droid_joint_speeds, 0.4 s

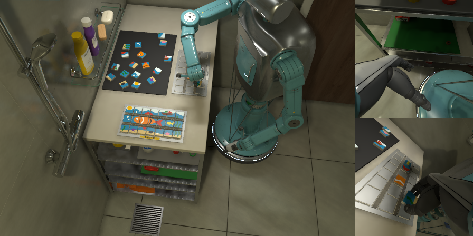R joints 94 -1 -103 81 106 -108 -148, 384 -34 863, 0 0 -100, -62 -79 0, 36, tips 15 21 124, 21 72 125, 4 72 126. L joints -8 17 -16 68 52 -37 1, 213 190 472, -42 -51 -75, -87 -3 50, 96, tips 15 12 123, 21 -106 124, 4 -106 125. Torso joints 261. Base. Camera 816 984 2219, -16 -52 -84, -95 30 0

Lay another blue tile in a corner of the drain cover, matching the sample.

[-0.25, -0.15, 0.11, 0.01, -0.44, -0.18, -0.25, 0.78, 0.000, 0.000, 0.000, 0.000, 0.000, 0.000, 0.000, 0.000, 0.000, 0.00, 0.00, 0.00, -0.01, 0.00, 0.00, 0.00, 0.00, 0.000, 0.000, 0.000, 0.000, 0.000, 0.000, 0.000, 0.000, 0.000, 0.001, 0.000, 0.000, 0.000]
